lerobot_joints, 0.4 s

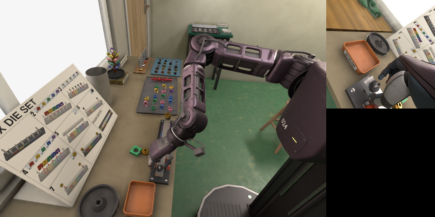R joints 97 18 -117 111 45 -58 91, 477 51 64, 0 0 -100, 93 38 0, 20, tips 13 17 104, 13 62 105, 5 37 62, -8 34 56, -18 33 50. Torso joints 602. Camera 444 370 568, 7 -77 -63, -99 -12 3
{"j1.pos": 96.8, "j2.pos": 17.7, "j3.pos": -117.0, "j4.pos": 111.0, "j5.pos": 45.2, "j6.pos": -58.4, "j7.pos": 90.9, "grip.pos": 25, "thumb_x.pos": 12.6, "thumb_y.pos": 16.7, "thumb_z.pos": 104.3, "index_x.pos": 12.7, "index_y.pos": 61.7, "index_z.pos": 105.4, "middle_x.pos": 5.3, "middle_y.pos": 36.7, "middle_z.pos": 62.1, "ring_x.pos": -8.4, "ring_y.pos": 33.5, "ring_z.pos": 55.7, "little_x.pos": -17.7, "little_y.pos": 33.1, "little_z.pos": 49.9, "t1.pos": 602.0}

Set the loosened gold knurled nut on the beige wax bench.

{"j1.pos": 96.7, "j2.pos": 19.8, "j3.pos": -115.4, "j4.pos": 107.8, "j5.pos": 48.3, "j6.pos": -65.2, "j7.pos": 97.1, "grip.pos": 28, "thumb_x.pos": 12.7, "thumb_y.pos": 15.1, "thumb_z.pos": 104.2, "index_x.pos": 12.7, "index_y.pos": 62.6, "index_z.pos": 105.3, "middle_x.pos": 5.3, "middle_y.pos": 36.8, "middle_z.pos": 61.4, "ring_x.pos": -8.5, "ring_y.pos": 33.4, "ring_z.pos": 55.6, "little_x.pos": -17.4, "little_y.pos": 33.1, "little_z.pos": 50.0, "t1.pos": 601.9}
